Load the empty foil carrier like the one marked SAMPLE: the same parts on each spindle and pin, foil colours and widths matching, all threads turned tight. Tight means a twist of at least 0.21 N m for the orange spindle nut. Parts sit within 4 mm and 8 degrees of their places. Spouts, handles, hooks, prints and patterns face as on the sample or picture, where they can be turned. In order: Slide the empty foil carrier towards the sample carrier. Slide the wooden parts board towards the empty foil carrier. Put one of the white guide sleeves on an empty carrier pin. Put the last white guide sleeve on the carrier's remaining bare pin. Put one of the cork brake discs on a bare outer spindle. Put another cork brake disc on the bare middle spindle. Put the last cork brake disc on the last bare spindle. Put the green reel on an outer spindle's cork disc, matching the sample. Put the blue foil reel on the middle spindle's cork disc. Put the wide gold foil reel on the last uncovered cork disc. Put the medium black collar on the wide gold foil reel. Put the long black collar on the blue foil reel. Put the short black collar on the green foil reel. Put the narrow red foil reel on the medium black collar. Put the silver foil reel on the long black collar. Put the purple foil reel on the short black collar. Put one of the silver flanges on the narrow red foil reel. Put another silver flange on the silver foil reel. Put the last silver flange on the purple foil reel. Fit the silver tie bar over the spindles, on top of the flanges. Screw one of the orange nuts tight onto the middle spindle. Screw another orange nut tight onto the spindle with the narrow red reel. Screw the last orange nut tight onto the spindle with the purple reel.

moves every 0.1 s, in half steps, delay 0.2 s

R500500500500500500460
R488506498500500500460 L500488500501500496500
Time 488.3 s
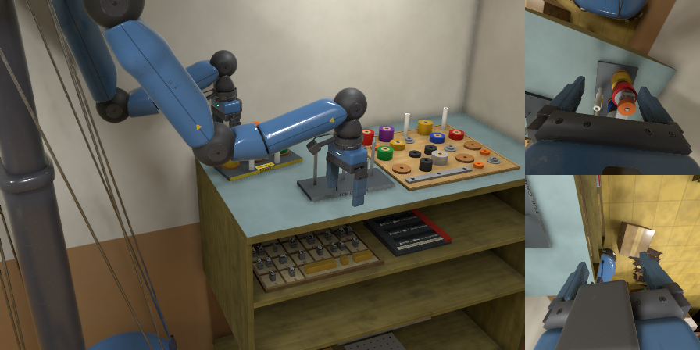C528 R547677559500600500549500413094e471633538 L471677641500600500450500587094e396642625

R470516496500502500460 L500472500502500488500
R451524493500502500460 L499460502503502484500
R441526492500504500460 L502454505503504484500
R433528491500504500470 L504462508504510489500
R427530489500504500500 L506480508503520497500
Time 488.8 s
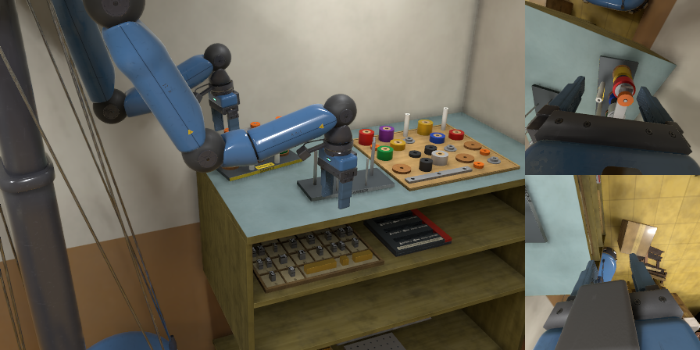C528 R538682558500600500548500412048e463637536 L471669642510599502452503588094e393642624

R422528487500504500500 L508494507504526501500
R416526485500504500500 L508500507504528501460
R411522483500504500500 L506500506504530499460
R405516481499506502500 L504498506503532499460
R404510478 L504498506502538501464
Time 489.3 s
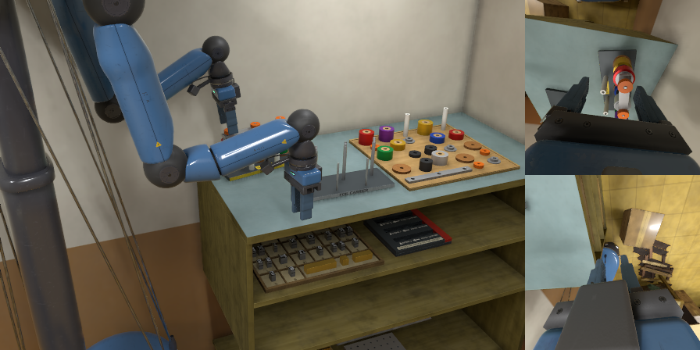C528 R516689554501600500544500410030e440643530 L473667644512599503474500596066e395642625

R406506477500504500500 L508498507502544501500
R408500478500506500500 L510498508500548500500
R413496477 L510500508499550497500
R415490476501504503500 L509500505498552495500
R421486478502504501500 L509500505498550493500
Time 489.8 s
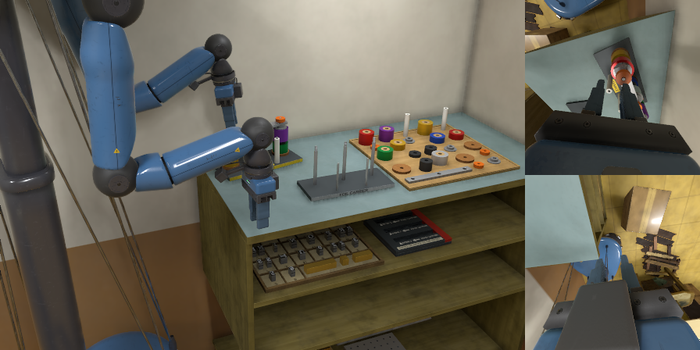C528 R491690548500600500540500409030e416643522 L475667646513599498516500599030e397641627

R427484478500504500500 L508498507498542493500
R433482480499504502500 L506498506498536493500
R442482484499504502500 L504500506498526495500
R452482485 L503500503499516497500
R470488489500502500500 L502500501498508499500
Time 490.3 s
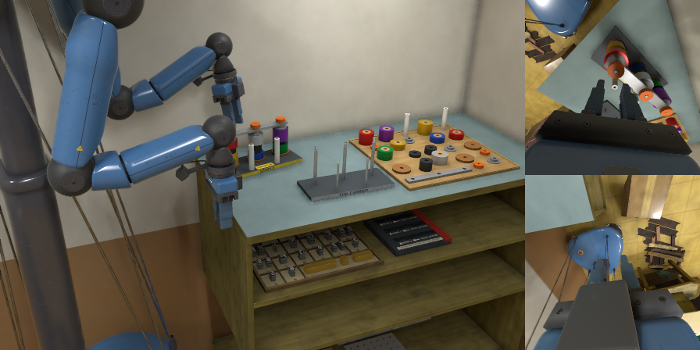C528 R471686543500600500537500407030e397637515 L477667648517598490551500586030e398641628

R487496495
L500500500500500500500
hold
hold
R500494500 L500494500
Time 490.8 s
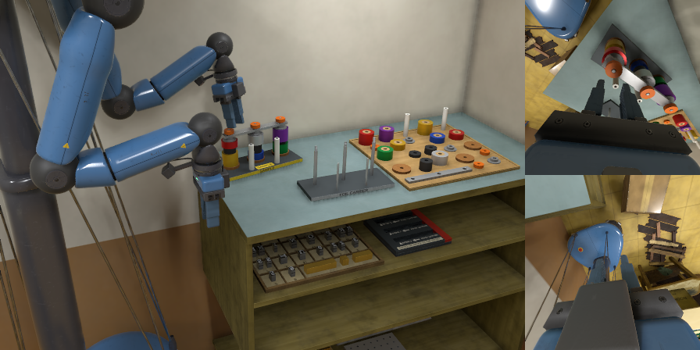C528 R467684541500600500536500407030e393635513 L477667648517598489554500584030e398641629

R500480500e502482501 L500480500e500482500
R500468500e500466500 L500468500e500466500
R500466500e500462500 L500466500e498462499
R498478499e500474500 L498478499e498476499
hold
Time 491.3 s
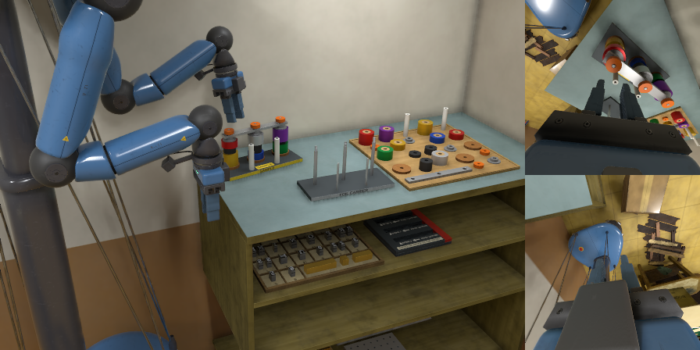C528 R467678541500600500536500407030e393629513 L477661648517598489554500584030e399635629

hold
hold
hold
hold
B500500498
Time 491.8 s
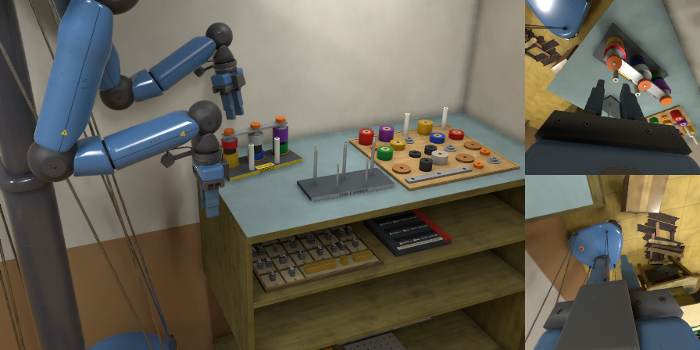C528 R467677541500600500536500407030e393628513 L477660648517598489554500584030e398634629

B501498491
B503495480
B505493467
B506491456
B507488446
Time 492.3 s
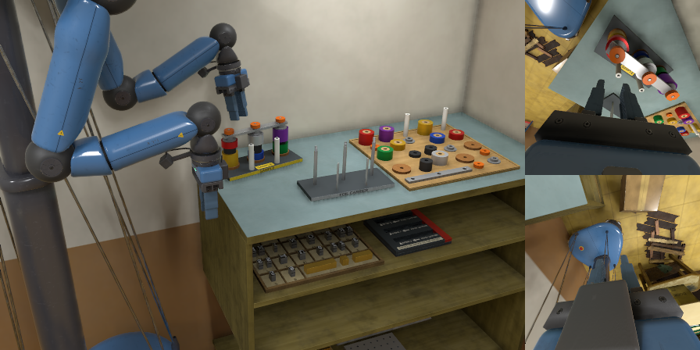C528 R467677536500600500530500405030e392628511 L483660642516598488559500581030e404634627

L502500499 B508486438
B508485432
B508484427
B509484424
B509484424
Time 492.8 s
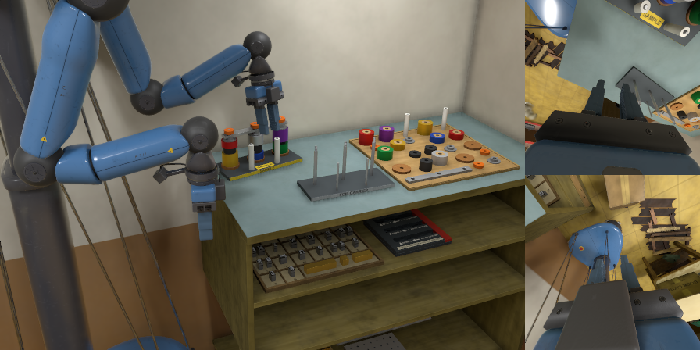C528 R466677512500600500507500400030e386628506 L507660611513598484576500564030e426634616

B509484426
B509484429
B508486434
B507488441
B506490451
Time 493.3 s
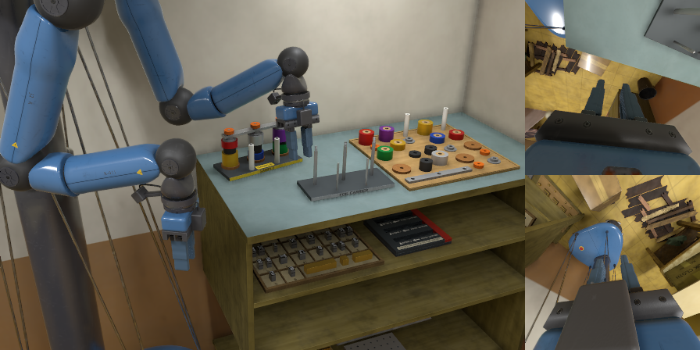C528 R457677486500600500479500402030e379628503 L523660570508598482591500541030e447634597

R499498502 B505491461
B504494472
B502497483
hold
hold
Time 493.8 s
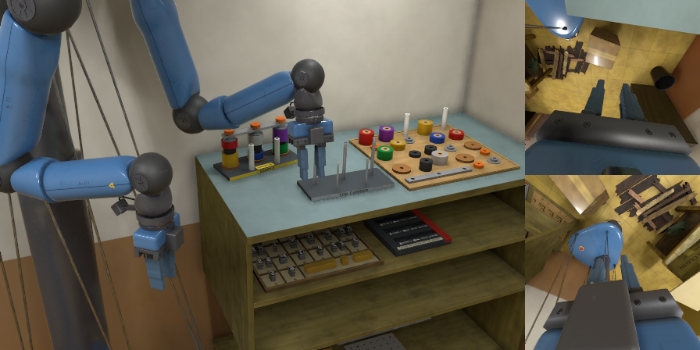C528 R449677475500600500466500406030e375628502 L527660548505598481596500528030e455634586

hold
hold
hold
hold
hold
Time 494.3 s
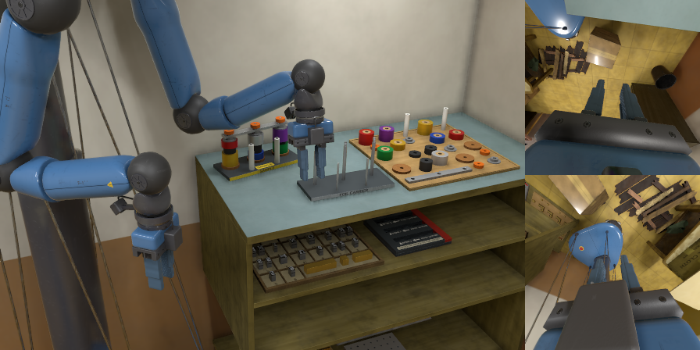C528 R449677475500600500466500406030e375628502 L527660549506598481596500528030e455634586

hold
hold
hold
hold
E504501
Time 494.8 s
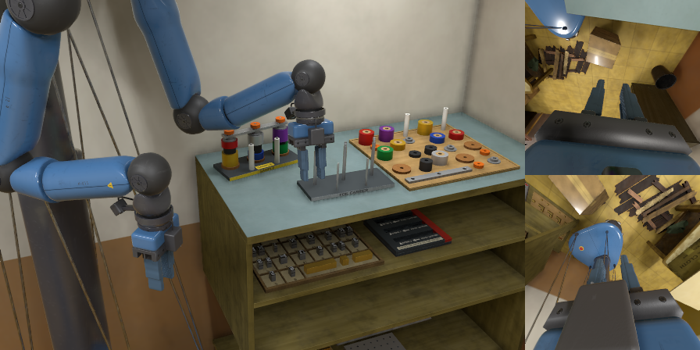C528 R449677475500600500466500406030e375628502 L527660549506598481596500528030e455634586

E524505
E555512
E587519
E609524
E613525
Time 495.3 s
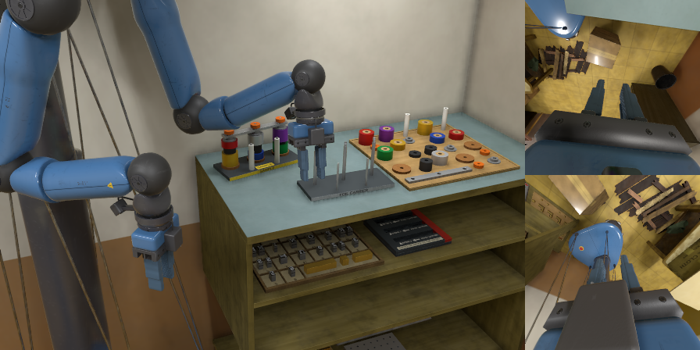C528 R449677475500600500466500406030e375628502 L527660549506598481596500528030e455634586

E599522
E567515
hold
hold
hold
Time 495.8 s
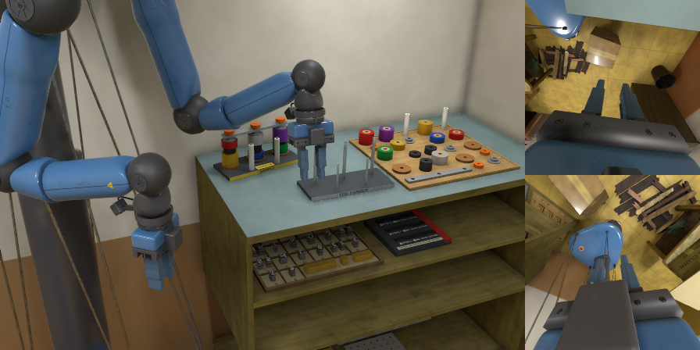C528 R449677475500600500466500406030e375628502 L527660549506598481596500528030e455634586

hold
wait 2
L503500518500498500500
L505500539500494500500
L506500567500488500500
L508500588500484500500
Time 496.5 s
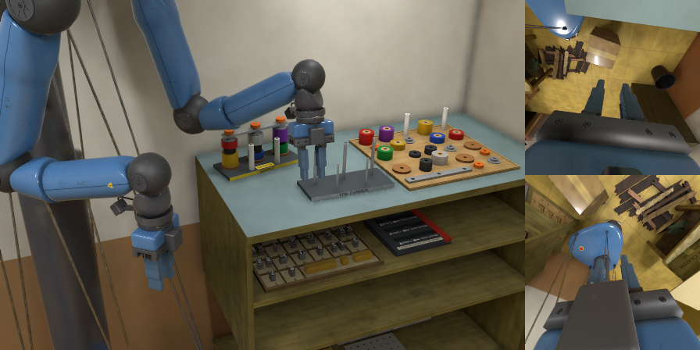C528 R449677475500600500466500406030e375628502 L527660551506598481596500529030e454634587

L511500600500480500500
L511502604500476500500
L511506606502474501500
L511508604502474501500
L513512605503474499500
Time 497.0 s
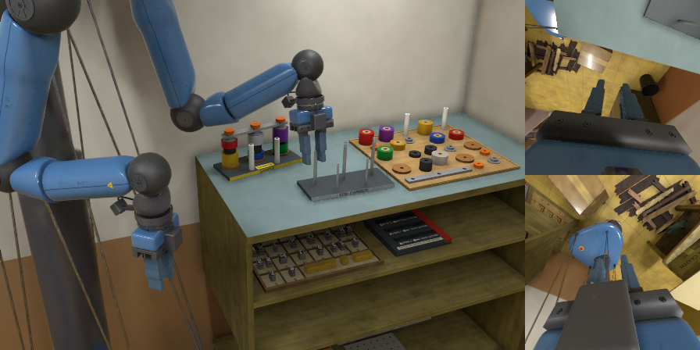C528 R449677475500600500466500406030e375628502 L530660577509598481589501546030e451635594

L513516605503474499500
L512518602500476500500
L511518598500478500500
L510516583502482501500
L507514565502488501500
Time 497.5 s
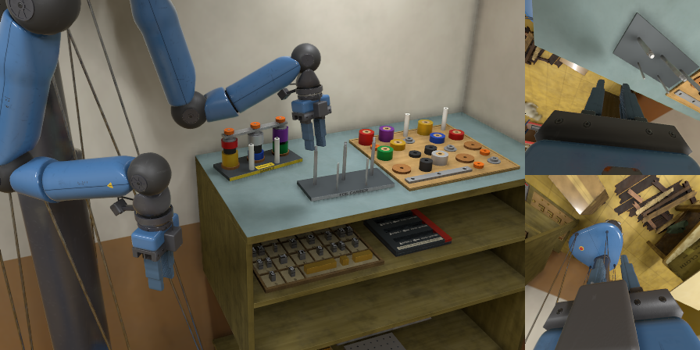C528 R449677475500600500466500406030e375628502 L533664605513598484575501566030e452635599

L505510545503492499500
L504506528
L500502513500498500500
hold
hold
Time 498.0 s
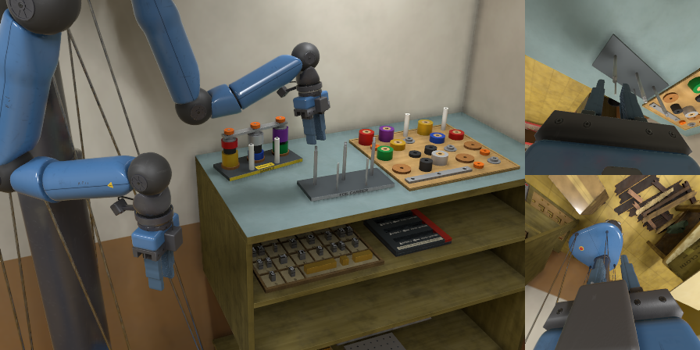C528 R449677475500600500466500406030e375628502 L534667619515598486569500572030e454634602

hold
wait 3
L503514499
L503532497502500501500
L503546499
L500550500
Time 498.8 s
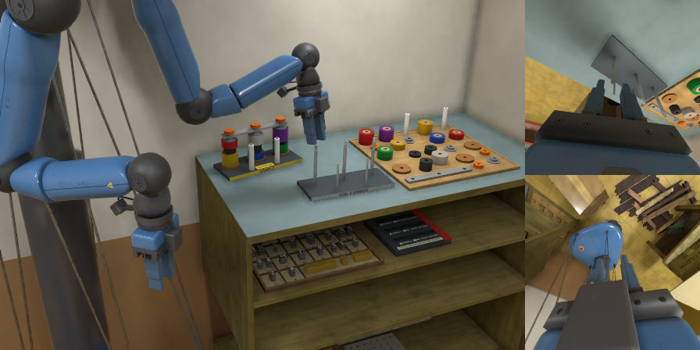C528 R449677475500600500466500406030e375628502 L535670619514598486569500573030e453634602

L499540502
L499526502
hold
hold
hold
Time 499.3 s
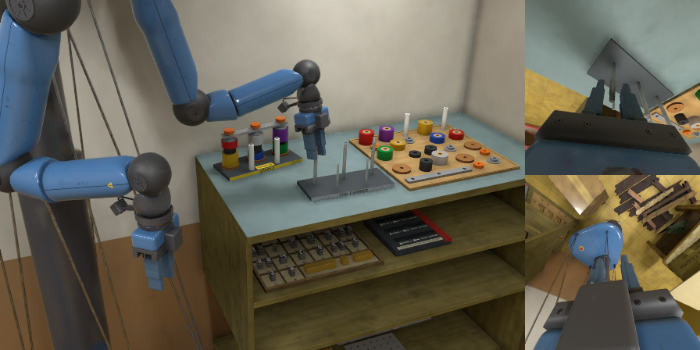C528 R449677475500600500466500406030e375628502 L535680619514598487569500572030e452635601

L500500500500500500477
hold
hold
hold
hold
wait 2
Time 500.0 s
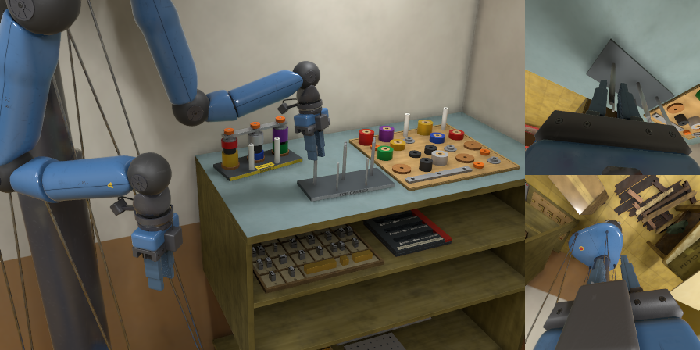C528 R449677475500600500466500406030e375628502 L535680619514598487569500572010e452635601

hold
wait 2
L496498492501498498500
L489496482499496497500
L480496469498496499500
L472496456500496500500
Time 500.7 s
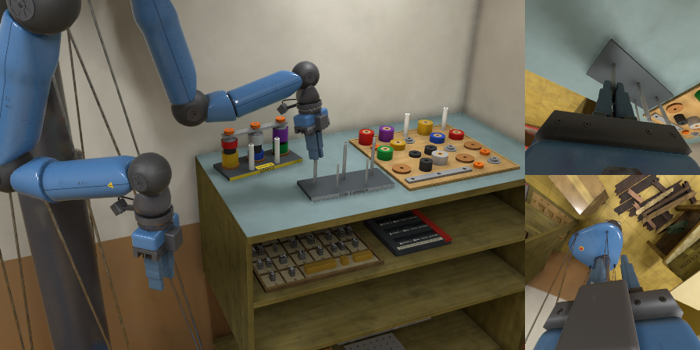C528 R450677476500600500466500406030e375628502 L535680618515598487567499574010e450635601

L462496446499496502500
L457500438497494503500
L453502435497494503500
L456502434495494503500
L465500439498494499500
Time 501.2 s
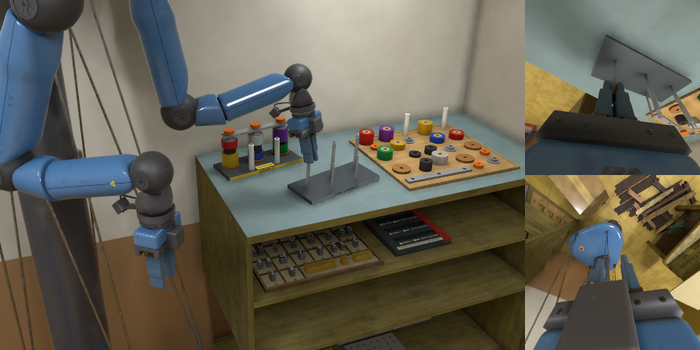C528 R450677476500600500466500406030e375628502 L528680609516598489563499578010e442637597

L467498439499494502500
L469498440497494501500
L467498437497494501500
L468498435498494499500
L466498435497494501500
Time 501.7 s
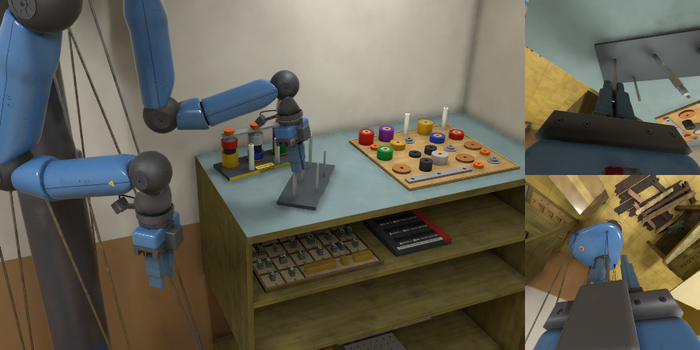C528 R450677476500600500466500406030e375628502 L520680598517598490558498582010e432637594

L467498433497494501500
L463498432497494501500
L462498434496494501500
L458496439497494501500
L460496446499492502500
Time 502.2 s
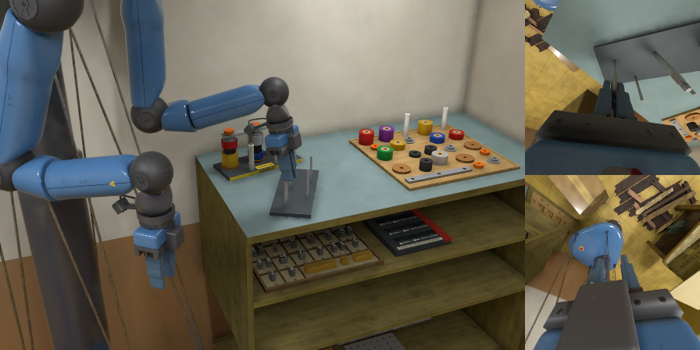C528 R450677476500600500466500406030e375628502 L514680585518598490553498585010e424637595

L465496451497494501500
L468496456
L471494464497498501500
L477496468
L479498473499498502500
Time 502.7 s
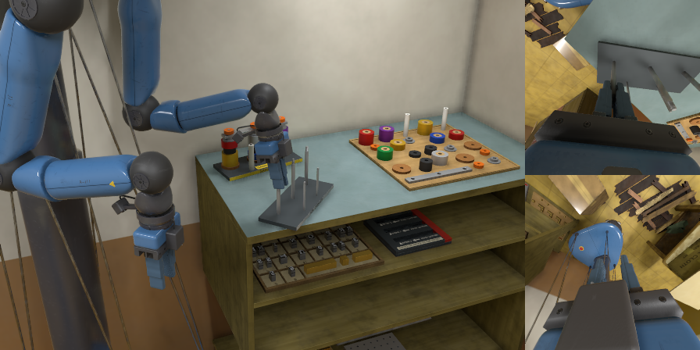C528 R450677476500600500466500406030e375628502 L508680577519598491548499588010e419636597

L482500476
hold
L490500484
L495498490497502501520
hold
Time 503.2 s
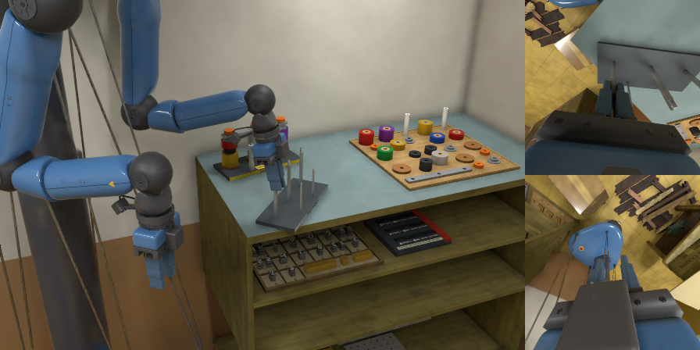C528 R450677476500600500466500406030e375628502 L507680575519598491547499588010e419636598

hold
hold
L497500501
hold
hold
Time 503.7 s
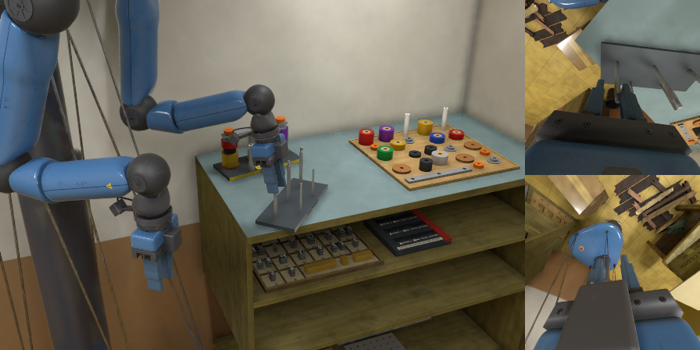C528 R449677475500600500466500406030e375628502 L506680574518598490548500588030e419636597

L502500501
hold
hold
hold
L498482499
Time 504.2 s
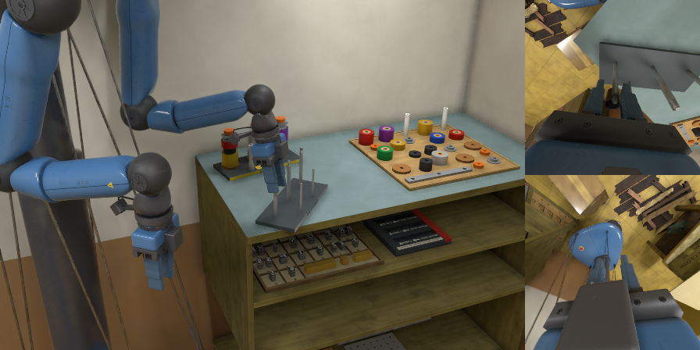C528 R449677475500600500466500406030e375628502 L507680574518598490548500588030e419636597

L501462503500500500540
L509446505499500502540
L519440512501498503540
L544452528504498508540
L566472544508498513540
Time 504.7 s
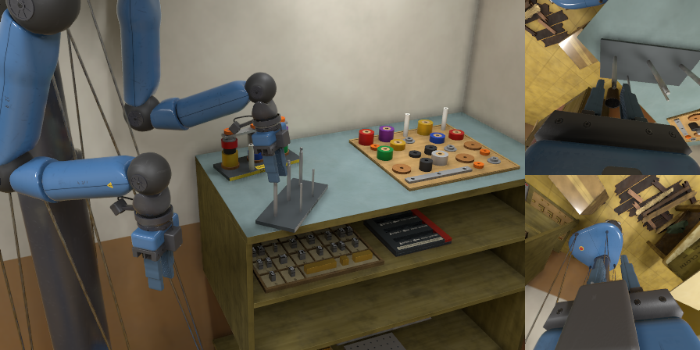C528 R449677475500600500466500406030e375628502 L508670575518598491547500588030e424637596

L579492554509496518540
L581510557510494522530
L575532555512494523500
L568552551512496523500
L560564544512496521500
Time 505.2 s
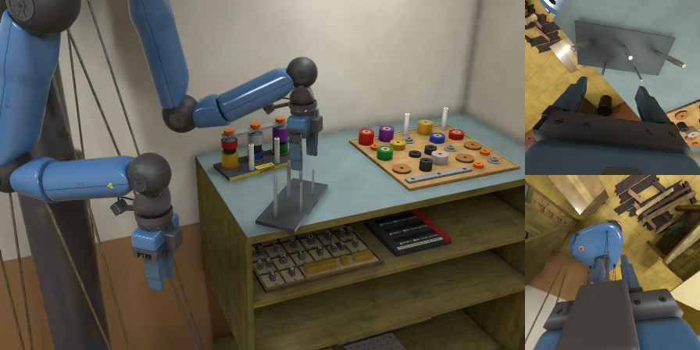C528 R450677475500600500466500406030e375628502 L528670589500600499544501590088e452635593

L553566540511496518500
L542560532508496513500
L534550525505498510500
L524536516505498506500
L514520509
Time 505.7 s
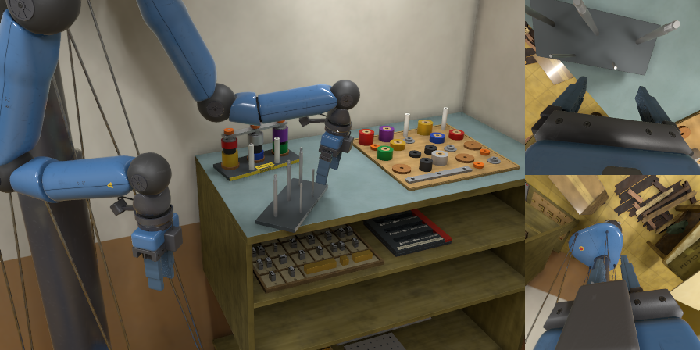C528 R449677475500600500466500406030e375628502 L542686599483598507541501591088e472628595

L505508504500500500500
hold
hold
hold
L500502500
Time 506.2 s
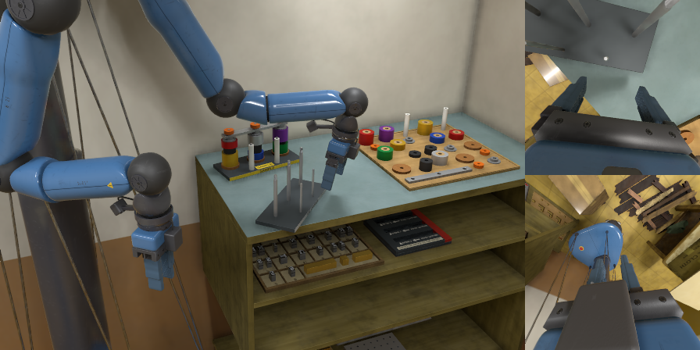C528 R449677475500600500466500406030e375628502 L544688601482598508540500591088e474627595

hold
hold
hold
L497510501
L496524501
L495540503
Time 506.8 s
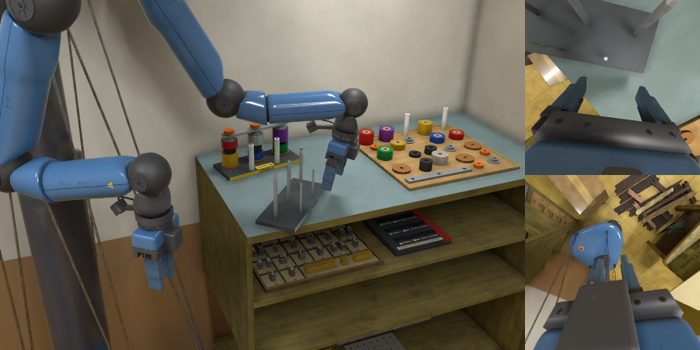C528 R449677475500600500466500406030e375628502 L544689601482598508540500591088e474627595

L494548505501500498500
L494546505
L495540503
L498528499
L498518499
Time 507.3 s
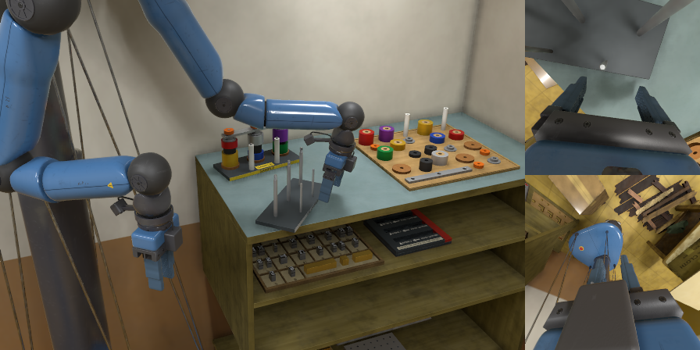C528 R449677475500600500466500406030e375628502 L542700602483598508540500591088e474627595

L495508503
L490500505
L487498507500498500500
L487500508500496500500
L481500513500490500500
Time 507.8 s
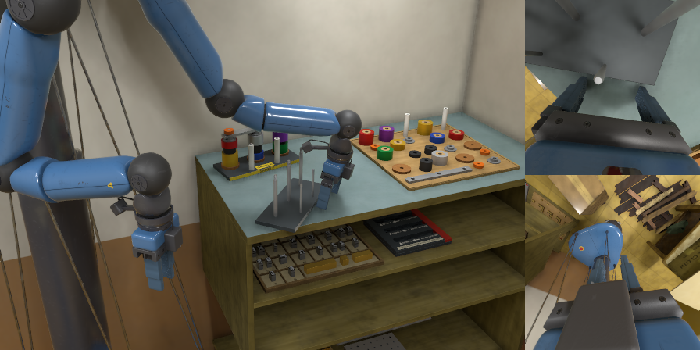C528 R449677475500600500466500406030e375628502 L541704602483598508540500592088e473628596

L469502520501484503500
L452504527501478504500
L439502533501472504500
L428502536501470504500
L422502534501466504500
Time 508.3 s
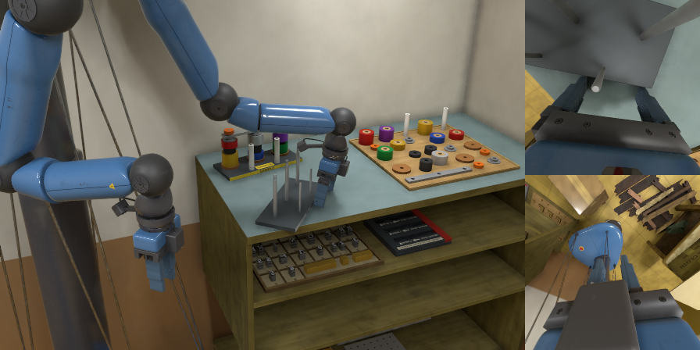C528 R450678475500600500466500406030e375628502 L537703606484599506530500595088e466631597

L417504531500466506500
L414504526500468508500
L412506521501470509500
L412504514500472506500
L409504509500472508500
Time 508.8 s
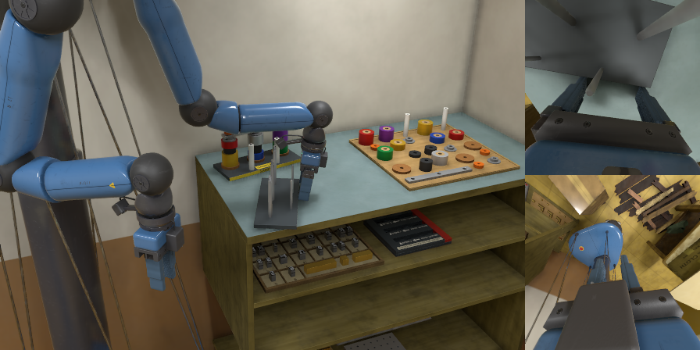C528 R450677475500600500466500406030e375628502 L522703614484599500501500600088e451635598

L408504505500474508500
L410502501499474510500
L413504496497478510500
L423504491498482508500
L426504487497484510500
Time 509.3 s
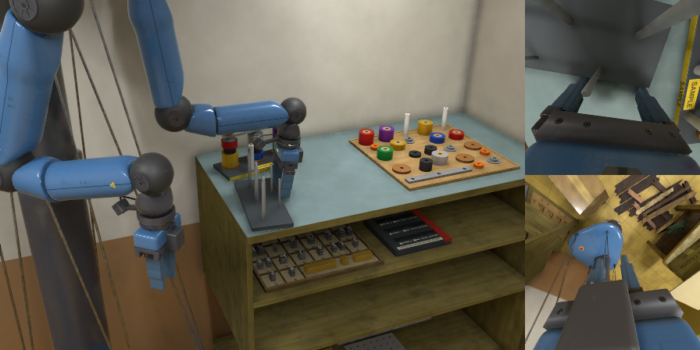C528 R450677475500600500466500406030e375628502 L506703617486599496472500596088e436637596

L439502487497490510500
L446502485497494510500
L454502486498496508500
L462504486498500508500
L468502488
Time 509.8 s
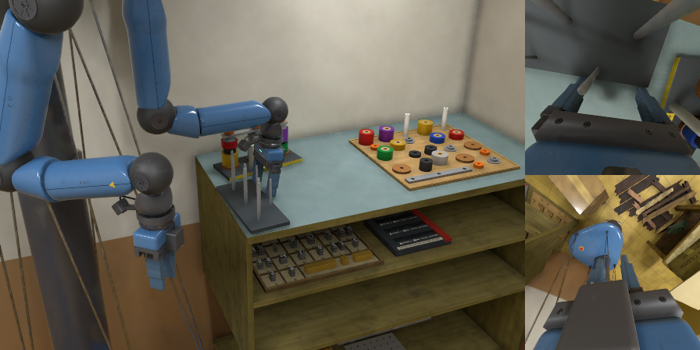C528 R450677475500600500466500406030e375628502 L496703617486599493457500590088e428637593

L476502490
L489500495
L502496501
L504496501
hold
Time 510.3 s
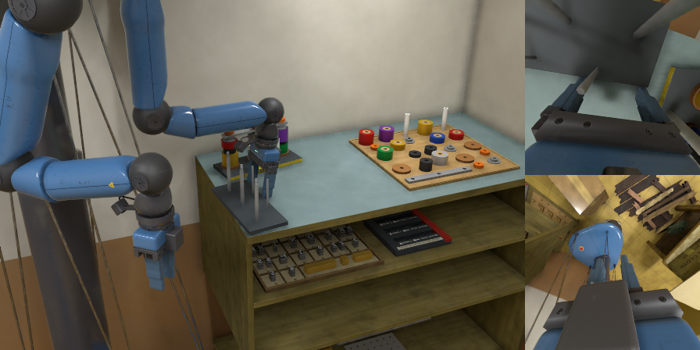C528 R450677475500600500466500406030e375628502 L494703616485599493456500590088e429637593

hold
hold
hold
hold
L499498502
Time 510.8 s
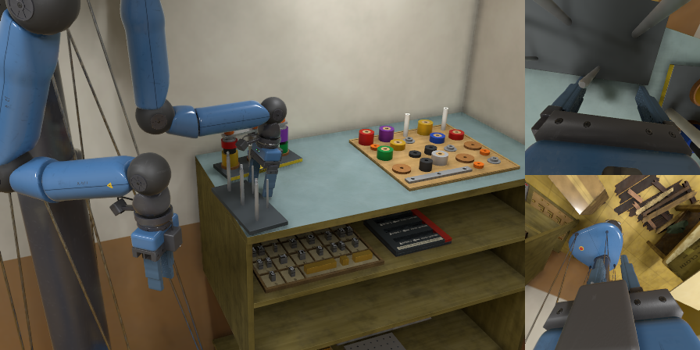C528 R449677475500600500466500406030e375628502 L495703617483598492458500591088e430637594

hold
hold
hold
L500482500
L502460501
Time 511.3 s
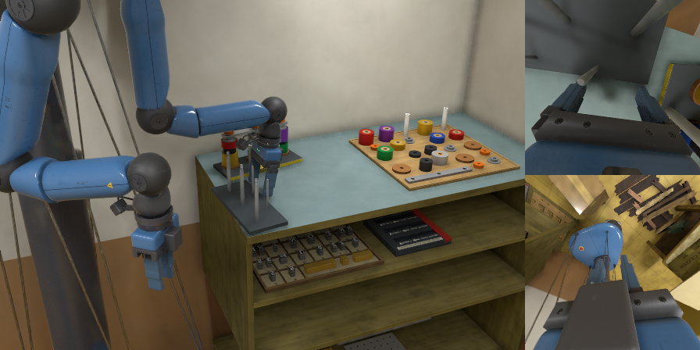C528 R449677475500600500466500406030e375628502 L495703617483598492458500591088e430637594

L506436500501500496500
L517422499502506492500
L540424500503526490500
L563434501505546491460
L569446501506554494460
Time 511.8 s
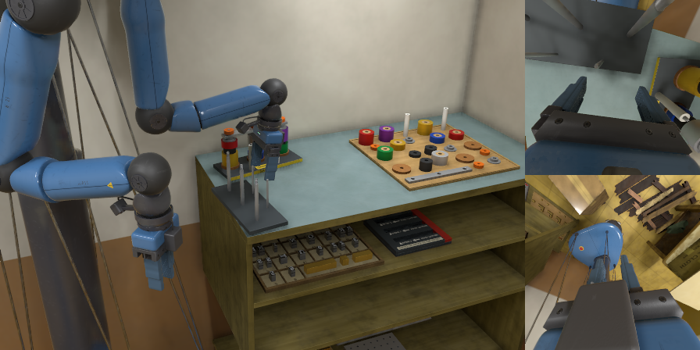C528 R449677475500600500466500406030e375628502 L499686617488599495466500594088e431637594

L569454501508556494460
L565460501511556493500
L560462502510556495460
L558464501511556497460
L556466501511554499470
